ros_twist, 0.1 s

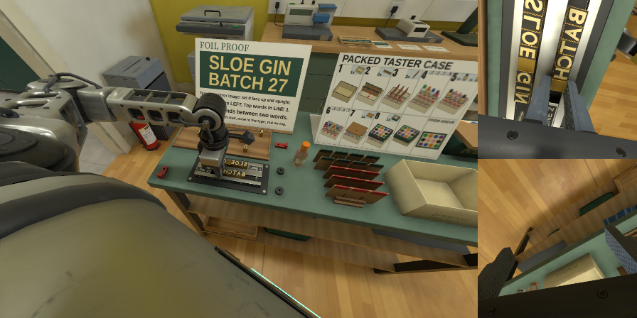R 286 -339 256, 0 0 -100, 0 100 0, 110. L 311 236 43, -1 0 -100, -94 -35 1, 18. Base. Head 31 52. Camera 104 39 453, 53 32 -79, 52 -85 0

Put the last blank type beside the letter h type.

right_twist: {linear: {x: 0.000, y: 0.000, z: 0.000}, angular: {x: 0.00, y: 0.00, z: 0.00}}
right_gripper: {position: 0.110}
left_twist: {linear: {x: 0.003, y: -0.004, z: -0.016}, angular: {x: 0.00, y: 0.00, z: 0.00}}
left_gripper: {position: 0.015}
cmd_vel: {linear: {x: 0.000, y: 0.000}, angular: {z: 0.00}}
head: {pan: 0.00, tilt: 0.00}
